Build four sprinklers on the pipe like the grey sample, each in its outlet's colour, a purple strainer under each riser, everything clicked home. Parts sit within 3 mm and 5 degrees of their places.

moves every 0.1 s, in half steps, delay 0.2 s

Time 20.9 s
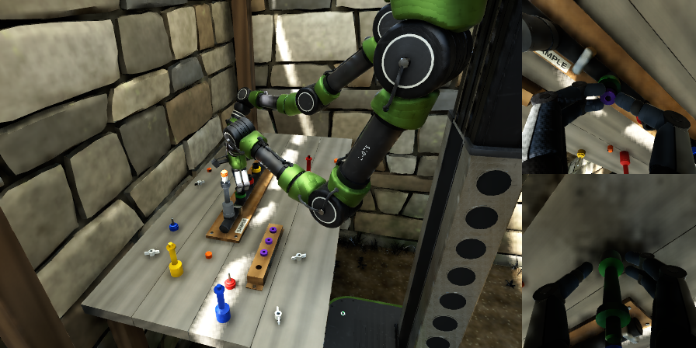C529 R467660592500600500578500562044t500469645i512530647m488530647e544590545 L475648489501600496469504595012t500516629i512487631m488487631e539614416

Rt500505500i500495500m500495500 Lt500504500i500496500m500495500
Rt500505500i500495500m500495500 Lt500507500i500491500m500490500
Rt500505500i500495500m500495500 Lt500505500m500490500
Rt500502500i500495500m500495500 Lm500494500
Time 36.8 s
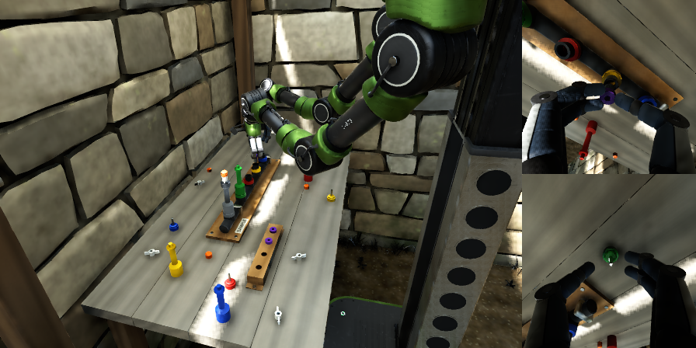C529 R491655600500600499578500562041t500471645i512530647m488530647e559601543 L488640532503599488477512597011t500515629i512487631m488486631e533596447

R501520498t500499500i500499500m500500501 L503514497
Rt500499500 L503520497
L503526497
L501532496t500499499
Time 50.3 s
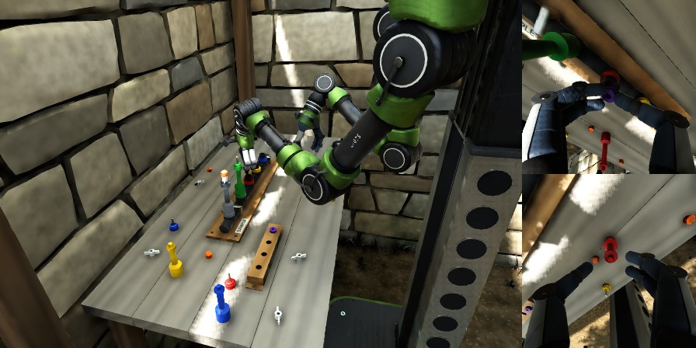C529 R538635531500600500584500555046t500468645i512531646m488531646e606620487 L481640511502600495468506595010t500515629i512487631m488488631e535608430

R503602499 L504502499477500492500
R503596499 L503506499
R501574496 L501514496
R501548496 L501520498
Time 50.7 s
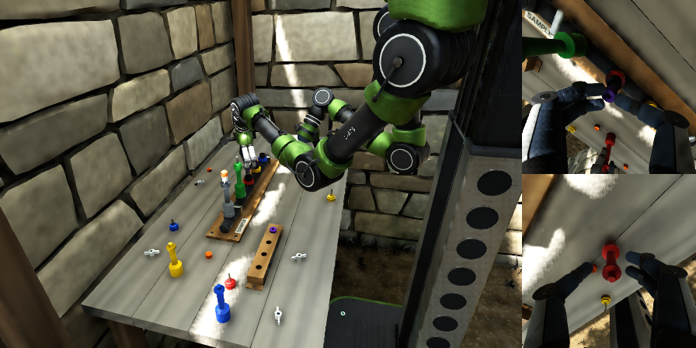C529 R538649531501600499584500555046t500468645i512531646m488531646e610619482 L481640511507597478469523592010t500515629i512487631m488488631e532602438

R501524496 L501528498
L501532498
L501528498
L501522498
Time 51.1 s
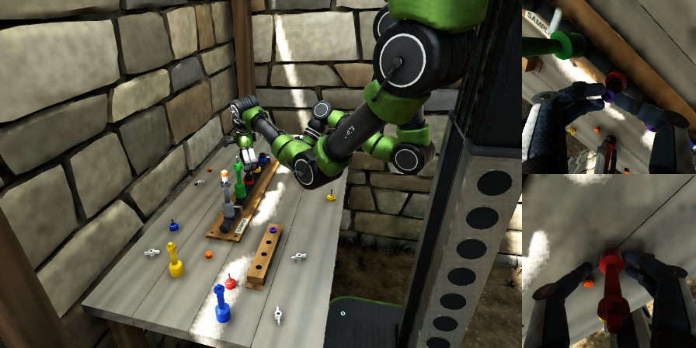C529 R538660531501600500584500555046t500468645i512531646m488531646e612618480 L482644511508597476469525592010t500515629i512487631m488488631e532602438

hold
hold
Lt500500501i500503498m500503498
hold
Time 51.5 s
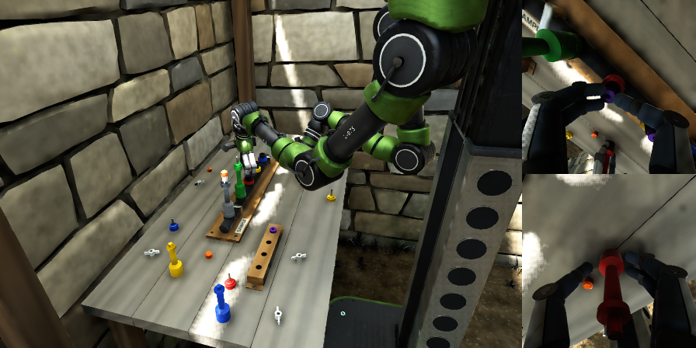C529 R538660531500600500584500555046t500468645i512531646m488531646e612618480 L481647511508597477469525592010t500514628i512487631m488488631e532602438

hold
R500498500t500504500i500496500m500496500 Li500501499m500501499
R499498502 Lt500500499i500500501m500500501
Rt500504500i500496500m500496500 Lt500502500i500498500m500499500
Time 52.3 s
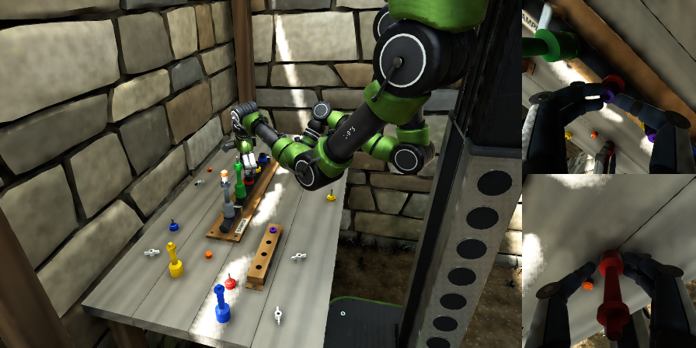C529 R538660532500600500584500555036t500473645i512526646m488526646e612618480 L481648511508597477469524592013t500516628i512485631m488486631e532602438

Rt500504500i500496500m500496500 L523444474502500501500t500505501
Rt500504500i500496500m500496500 L537440447504500501500i500498500m500498500
Rt500499500i500496500m500501500 L543440421506502502500
R501488496t500506498i500496499m500496499 L543450396508502503500
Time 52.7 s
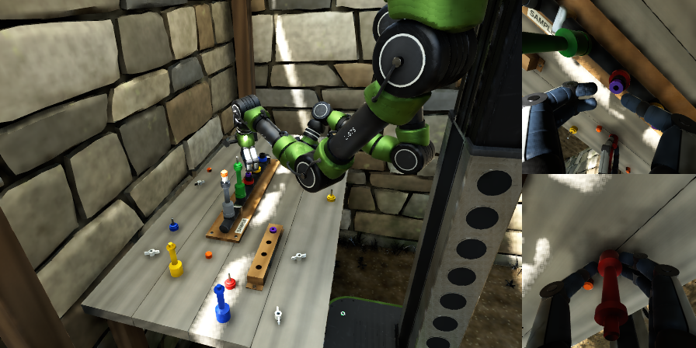C529 R538660532500600500584500555028t500477645i512522646m488523646e612618480 L484641509507597477469524592030t500524629i512477631m488477631e533603437

R496476494t500520492i500486495m500485495 L540464380509502503500
R479464487t500531485i500478491m500476491 L533480368509500503500
R461460479t500524489i500481493m500481493 L528494364512500502500
R435454472i500480492m500479492 L522506362514500502500
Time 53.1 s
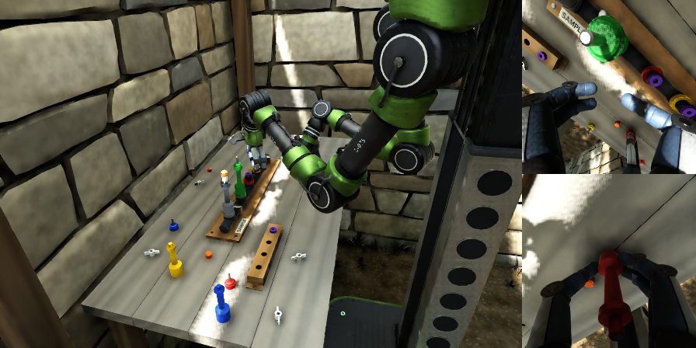C529 R537658531500600500584500555024t500480644i512521646m488522646e612618480 L490633492505598482470518594030t500524629i512477631m488477631e539611426

R415450470t500523490i500479492 L522518364513500504500
R399444469500498500500m500478492 L521530366513500504500
R390442470500496500500t500524489i500478491m500477491 L523542373511500504500
R385442471500494500500t500525489 L526554384511500504500
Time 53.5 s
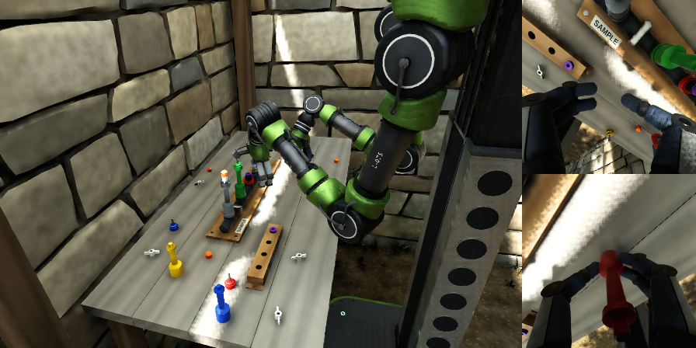C529 R526650527501600500584500555023t500481644i512521646m488522646e609620487 L494634470503600491470510595030t500524629i512477631m488477631e549619407

R383442472503492499500t500526488i500477491m500476491 L529562400509500503500
R384444470503490497500i500476490 L528566423508500503500
R385446466503490497500t500527487m500475490 L524564447506498502500
R390456462503492497500 L516556470
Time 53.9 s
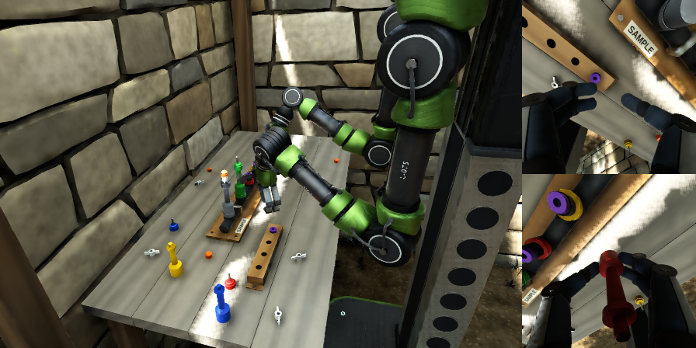C529 R507641522502600501582498558023t500481644i512521646m488521646e594621498 L498643451501600498470503595030t500524629i512477631m488477631e565621391

R396466457t500528486i500475489m500474489 L511544485
R413482457503496499500i500474489 L506528494
R432494458
R456508467t500529485i500473488m500473488
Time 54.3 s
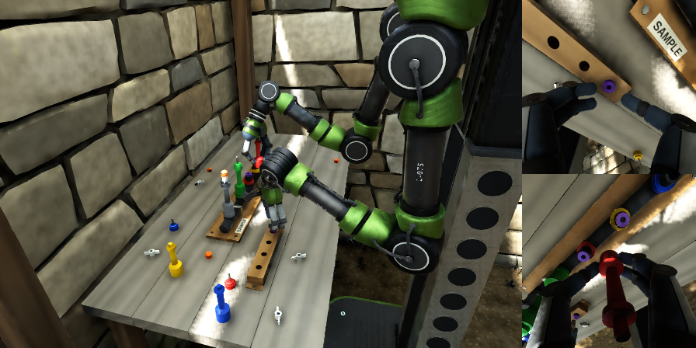C529 R488634516504600503579495561023t500481644i512520646m488521646e575619504 L501652446501600500469501595030t500524629i512477631m488477631e575620384

R476514477t500530485m500472488
R491514489t500531484i500472487
R497506495
hold
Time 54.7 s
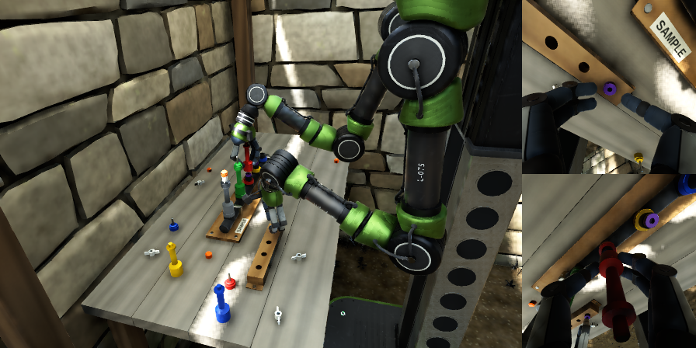C529 R481635511504600503578494562023t500481644i512520646m488521646e568617503 L501654446500600499469501595030t500524629i512477631m488477631e576620384

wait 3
L502498501
L501498503
hold
L502500501
hold
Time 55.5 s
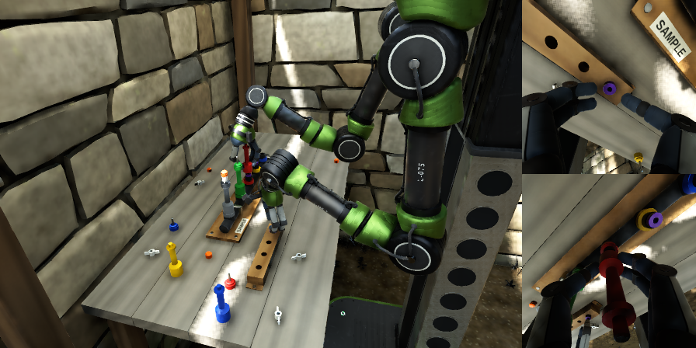C529 R480636510504600503578495562023t500481644i512520646m488521646e568617503 L501653446500600499469501595030t500524629i512477631m488477631e576620384

hold
R504506501 L502518501
R504514501 L504534501
R504520501 L504540501
R504524501 L504534501
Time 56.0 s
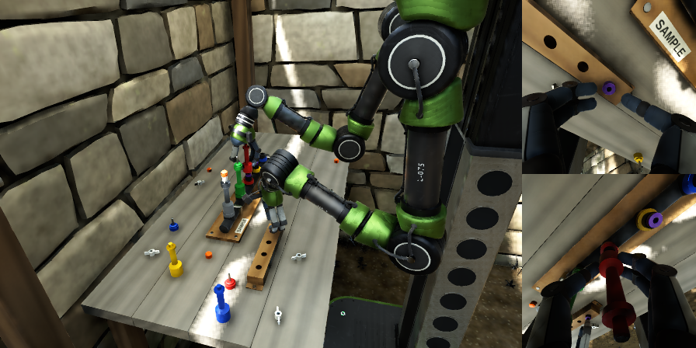C529 R480636511504600503578495562023t500481644i512520646m488521646e568617503 L501654446500600499469501595030t500524629i512477631m488477631e576620384

R503530499 L502520501
R503538499
R503540499t500530485
R502540501
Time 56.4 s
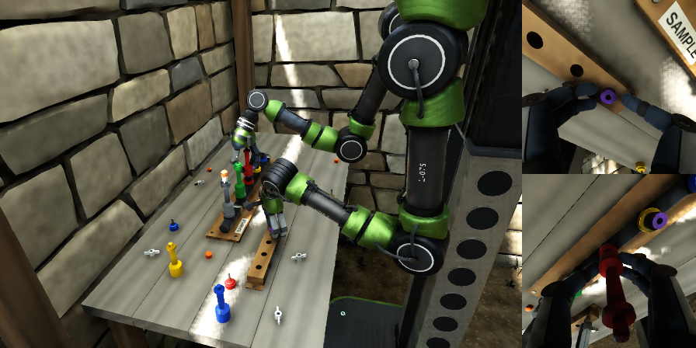C529 R481640511504600503578495562023t500481644i512520646m488521646e570618503 L501660446501600499469501595030t500524629i512477631m488477631e577620383

R502534501
R502536501
R502534501t500532483i500474489m500473489
R502530501
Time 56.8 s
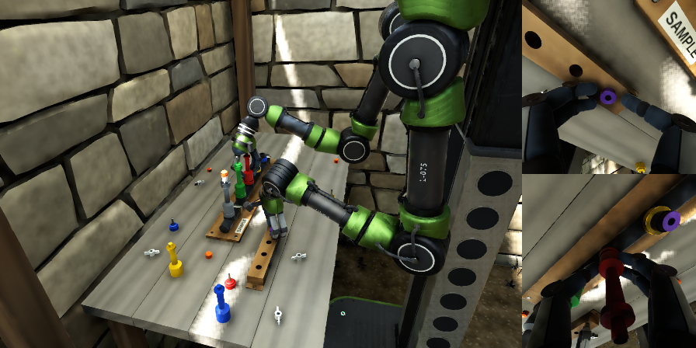C529 R481645511503600503578495562022t500481644i512520646m488521646e572618503 L501660446500600500469500595030t500524629i512477631m488477631e577620383

R504512501 Lt500500501
R504494501 L497502501
R504492501 Lt500501501
R504492501
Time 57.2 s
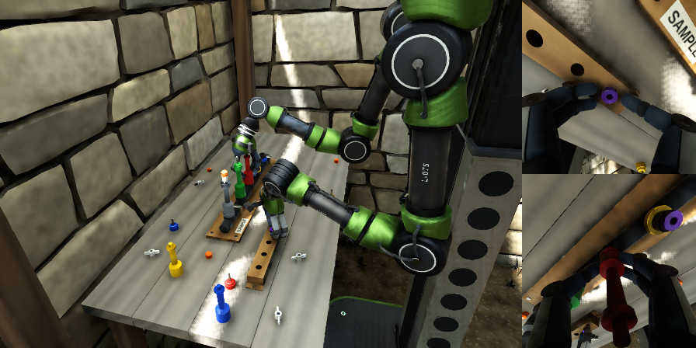C529 R480645510503600504578495562022t500482643i512521645m488522645e571618503 L501660446500600500469500595030t500524629i512477631m488477631e577620383

hold
Lt500503502m500500499
hold
Lt500503502
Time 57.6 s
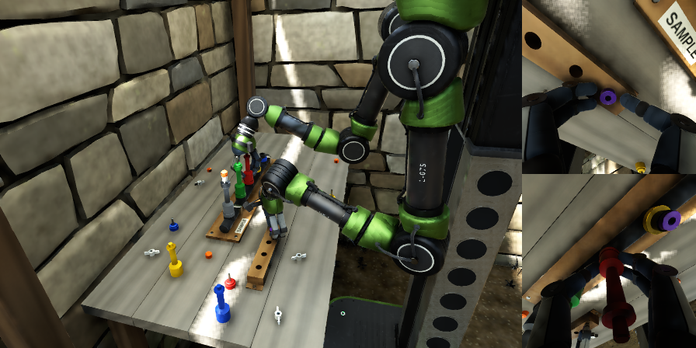C529 R481645511504600504578495562023t500481643i512520646m488521646e571618503 L501660446500600500469500595029t500523629i512477631m488477631e577620383

R502496501t500517493i500486495m500486495 Lt500496501i500506499m500505500
R502500501t500501500i500499500m500499500 L501504498
R502502501t500499500i500501500m500501500 Lt500495500
Rt500498500i500503500m500503500 L503506499t500495500i500505500m500505500
Rt500497500i500504500m500504500 Lt500495500i500505500m500505500
Rt500492500i500509500m500508500 L503504499i500505500m500505500
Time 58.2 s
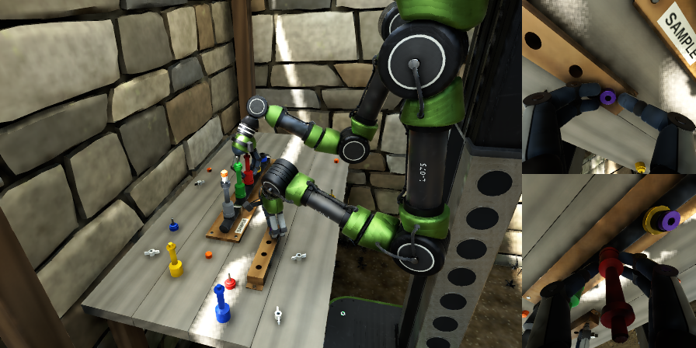C529 R481645511504600503578495562026t500479644i512522646m488523646e571618503 L501660447500600500469500595021t500520629i512482630m488481630e577620383

R503492499t500489501m500508500 Lt500496501i500505500m500505500
R503474499t500491501 Lt500501501i500501500m500501500
R501450498t500495501 L503498497t500499499i500501499m500501499
R501426498m500501500 L503488497t500498499
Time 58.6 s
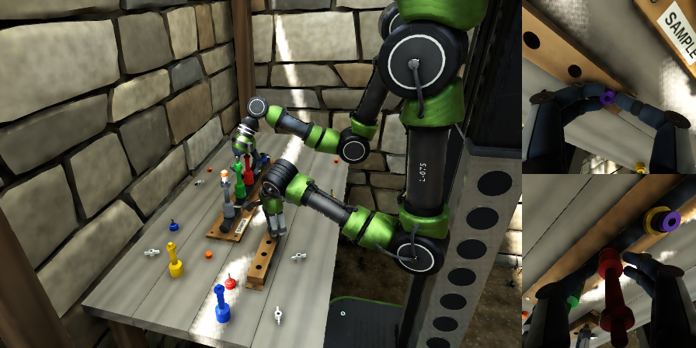C529 R481645511504600503578495562040t500472644i512529646m488529646e572618503 L501660447500600500469500595012t500516629i512486631m488486631e577620383

R502408501i500501500 L501476496t500497499i500502499m500502499
R508394503500502500500 L500464500
R522394511500506500500 L503458511499502502500
R541400522498510499500 L506454532
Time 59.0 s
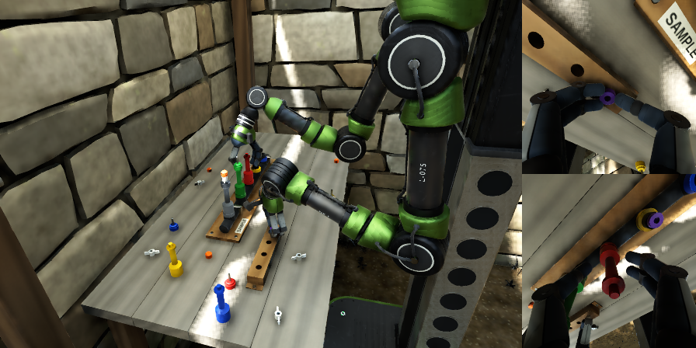C529 R481635511504600503578495562048t500467645i512531646m488532646e568617503 L501659446501600499469501595012t500515629i512486630m488486631e577620383

R565420534498514499500 L509450562500504500500
R587444548497518501500 L510446592500506500500
R605474558499524502500 L510446617500508500500
R615500565499528502500 L507450631498508499500
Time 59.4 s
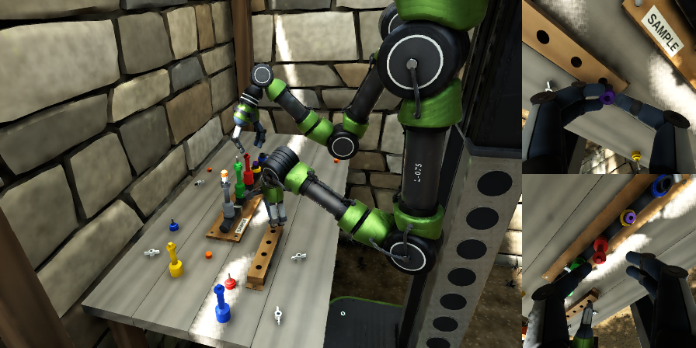C529 R486618514503600503581496558048t500467645i512532646m488532646e564615506 L501652450500600499470501595012t500515629i512487631m488486631e573621385

R621520567497530501500 L503456638498508499500
R622534565497532501500 L500460641498510499500
R620544563499534502500 L496466640500510500500
R619550560500534500500 L493472641500512500500
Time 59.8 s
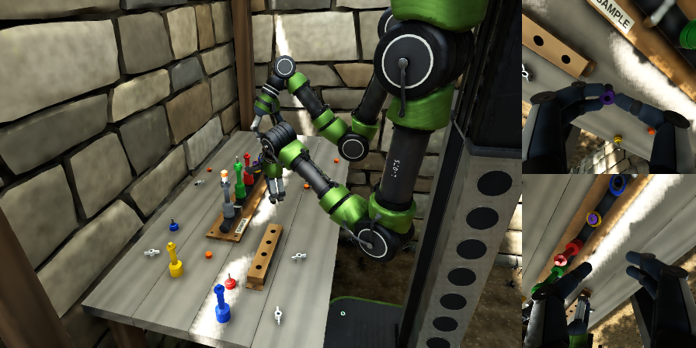C529 R504616524502600501589498546048t500467645i512532646m488532646e576619506 L502643471500600498474502597012t500515629i512487631m488486631e560621396

R617548560500530500500 L492478640500512500500
R616544557500528500500 L489482642500512500500
R608534550501524503500 L489486642500512500500
R596522542502518501500 L487488641500512500500
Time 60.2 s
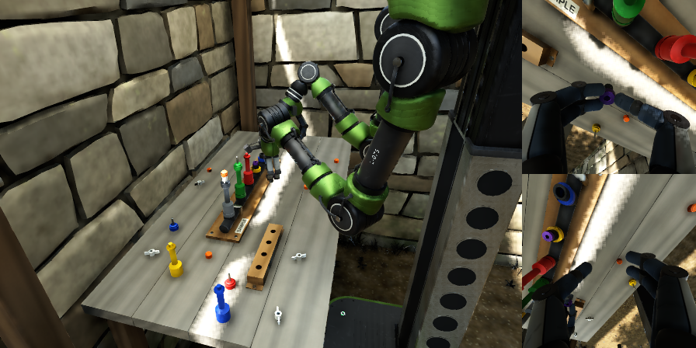C529 R524624535501600499596499528048t500467645i512532646m488532646e594621499 L501639495500600497480503598012t500515629i512487631m488486631e549617414

R575512529502512501500 L485492640500512500500
R553508519 L483496640500512500500
R530506510500504500500 L483500640502510501500
L483504633502508501500
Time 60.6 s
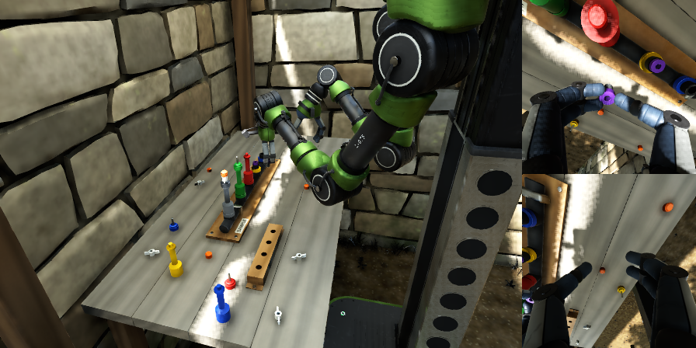C529 R540629543500600499599500516048t500467645i512532646m488532646e601621489 L499637519500600495487505599012t500515629i512487631m488486631e541608433

L485506621502508501500
L487508603
L489510578502504501500
L493514553
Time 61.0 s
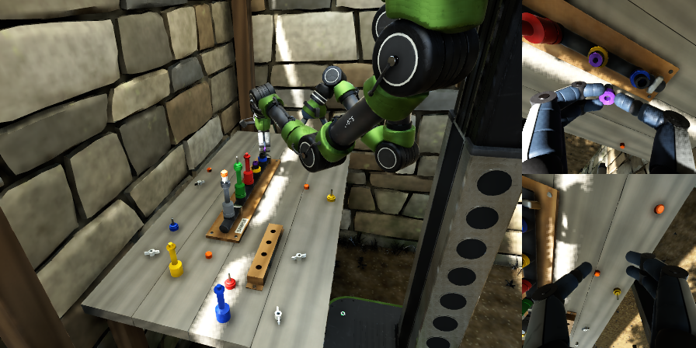C529 R544630545500600499599500514048t500467645i512532646m488532646e602620487 L496637542500600495493505600012t500515629i512487631m488486631e535594451

L495514528
L498510512
hold
hold
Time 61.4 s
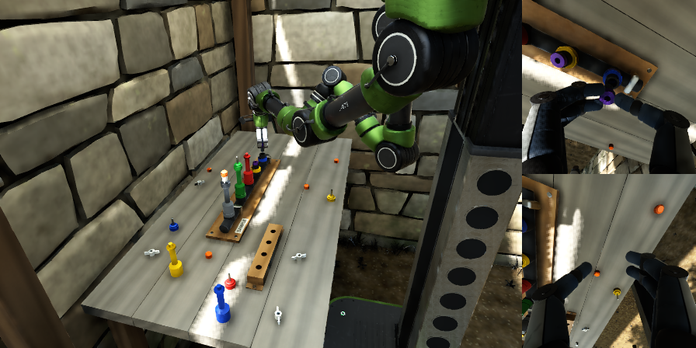C529 R544630545500600499599500515048t500467645i512532646m488532646e602620487 L494640554500600495495505600012t500515629i512487631m488486631e532582460

hold
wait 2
L502498494
hold
L500498494
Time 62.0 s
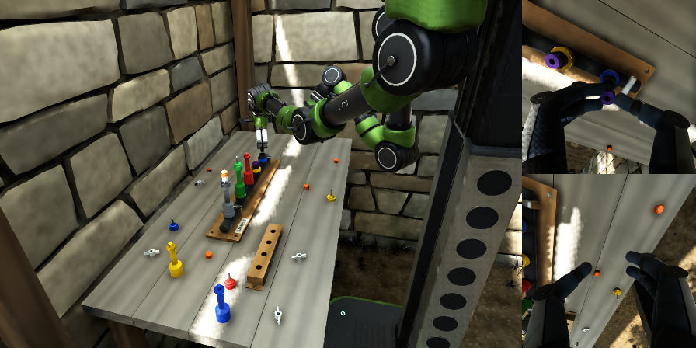C529 R544630545500600499599500515048t500467645i512532646m488532646e602620487 L494640554500600495495505600012t500515629i512487631m488486631e532582461

hold
hold
hold
L502502501
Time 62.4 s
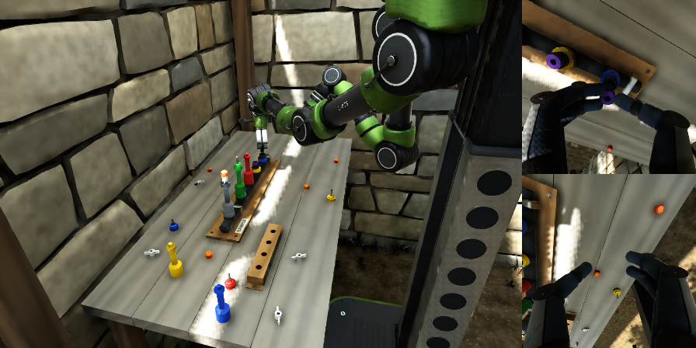C529 R544630545500600499599500515048t500467645i512532646m488532646e602620487 L494640554500600495494505600012t500515629i512487631m488486631e532582460

L504508501
L504516501
L503522499
L501528498
L501530498
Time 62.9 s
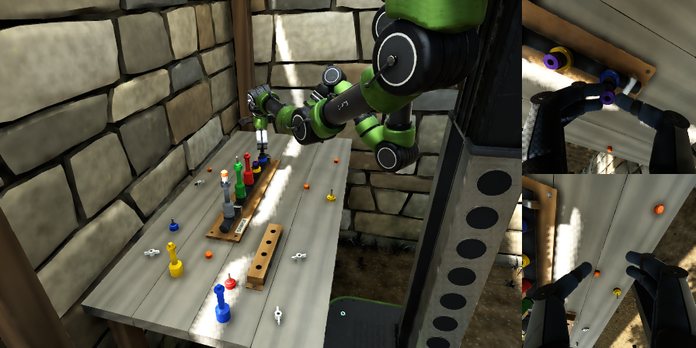C529 R544630545500600499599500515048t500467645i512532646m488532646e602620487 L494642554500600495494505600012t500515629i512487631m488486631e532582461

L501528498
L501520496
L501512496
hold
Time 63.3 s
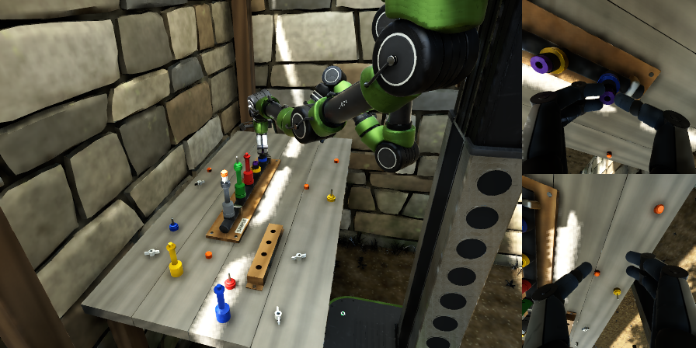C529 R544630545500600499599500515048t500467645i512532646m488532646e602620487 L494647554500600495494505600012t500515629i512487631m488486631e532581461

hold
hold
Lt500499500i500501500
Lt500500501i500501500m500501500
Lt500502500i500498500m500498500
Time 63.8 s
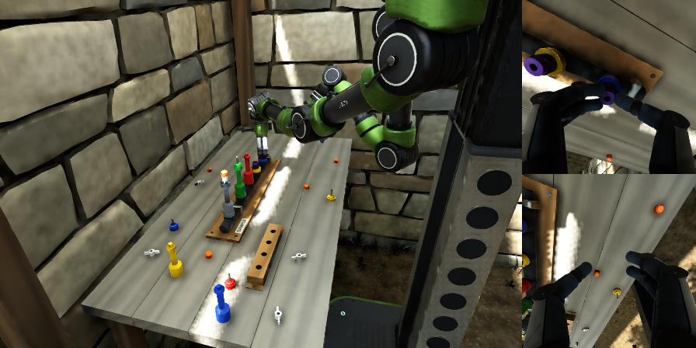C529 R544630545500600499599500515048t500467645i512532646m488532646e602620487 L494648554500600495494505600012t500515629i512487631m488486631e532581461

Lt500503500i500497500m500497500
Lt500504499i500495500m500495500
Lt500507500i500491500m500492500
Li500491500m500491500
Lm500495500
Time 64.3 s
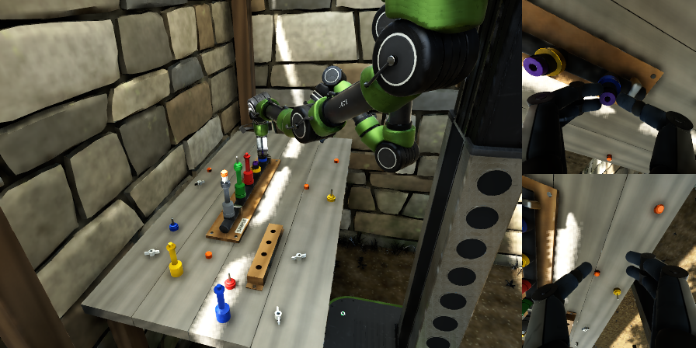C529 R544630545500600499599500515048t500467645i512532646m488532646e602620487 L494648554500600495494505600018t500519629i512484630m488483631e532581461

Li500498500
Lm500501500
Li500501500
hold
L501492498
L501482498
L501468498
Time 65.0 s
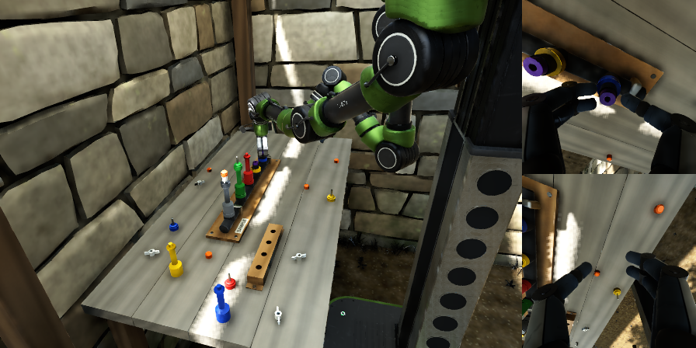C529 R544630545500600499599500515048t500467645i512532646m488532646e602620487 L494649554500600495494505600030t500524629i512477631m488477631e532581461

L503454497
L503446497
L503442497
L501452496
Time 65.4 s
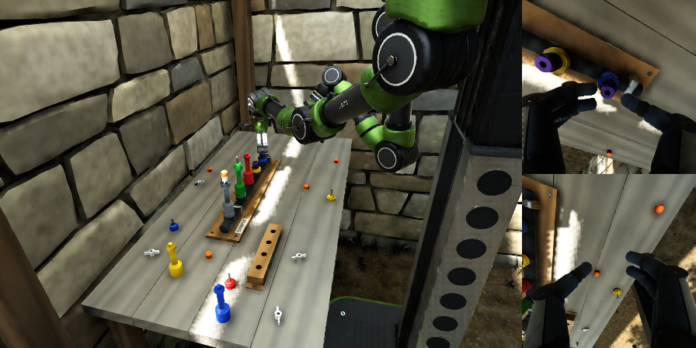C529 R544630545500600499599500515048t500467645i512532646m488532646e602620487 L494643554500600496494504600029t500524629i512477630m488477631e532581461

L501468498
L501484498
hold
hold
